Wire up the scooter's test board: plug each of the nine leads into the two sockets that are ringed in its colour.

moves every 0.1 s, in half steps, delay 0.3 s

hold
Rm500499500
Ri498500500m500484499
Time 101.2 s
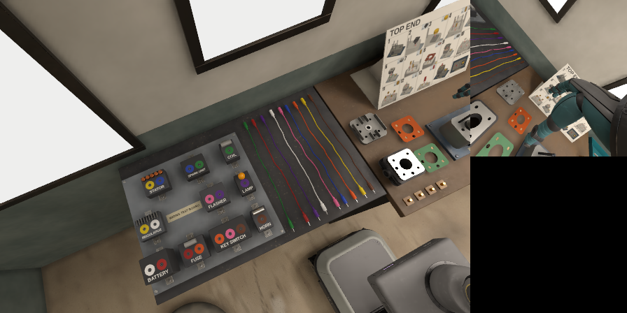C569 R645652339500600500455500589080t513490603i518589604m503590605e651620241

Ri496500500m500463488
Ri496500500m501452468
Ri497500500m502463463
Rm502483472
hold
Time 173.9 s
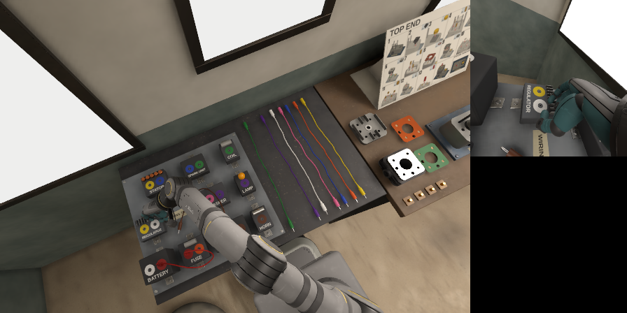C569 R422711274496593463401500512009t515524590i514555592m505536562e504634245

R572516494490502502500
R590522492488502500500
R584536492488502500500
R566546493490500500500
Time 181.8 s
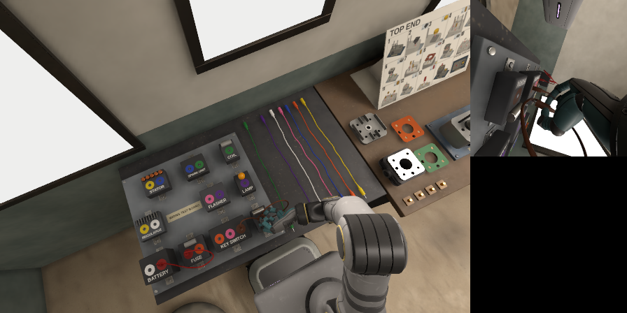C569 R508702277422542546443483419002t515528590i517547592m505538552e547610255

R500514500
Rt503509496
hold
hold
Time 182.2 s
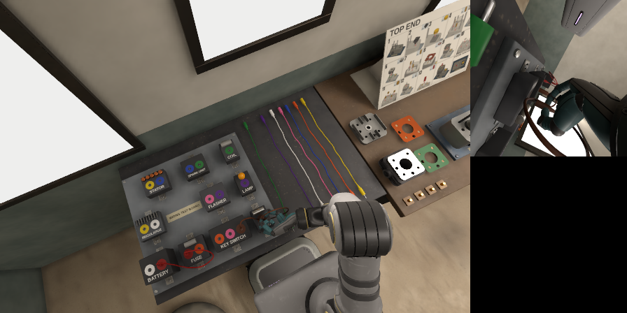C569 R508707277420533550444489418002t515528590i517547592m505538552e547616261

R500502500
hold
hold
hold
R503502504t503515492i501486491m500499501
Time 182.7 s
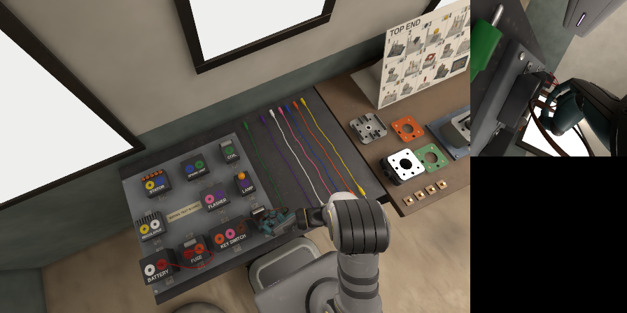C569 R508708277420533550444489418002t516528590i517547592m505538552e546616261

R504504507t504523485i503480484
R504508507t504525482i504478481
R503512504t504526482i505478482
R500516502
R500520502m500501499
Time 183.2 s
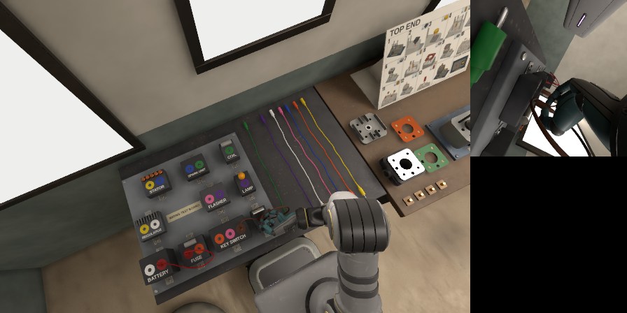C569 R508708277420533550444489418001t516528590i516547592m505537553e546617262

R500520502t505525481i506477481
R500522502
R501524504
R501524504t504524482i506476479
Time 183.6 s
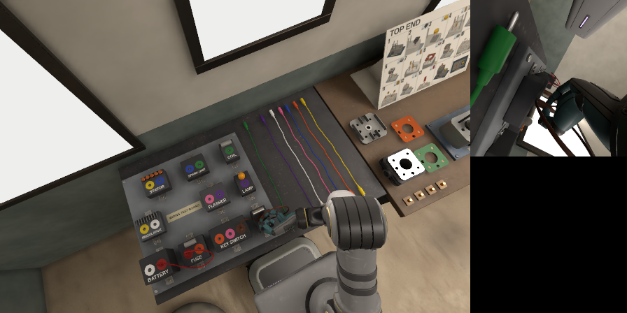C569 R508710277420533550444489418000t514530590i515548592m505538553e546618263

hold
hold
R503512505
hold
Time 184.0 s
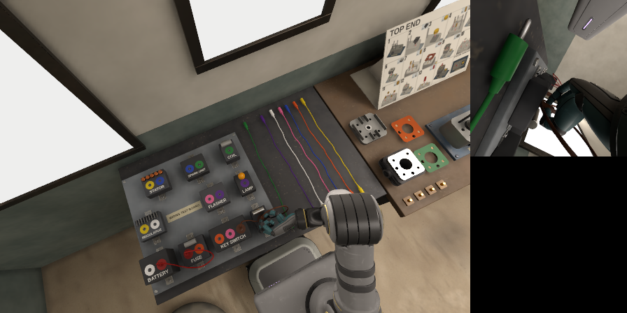C569 R508712277420533550444489418000t511531590i515548593m505538552e546620265

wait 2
R500500500t506516490i504482487
R498494498t502504498i501495498
R498488498t500499500i500501500
R500486498t500499500
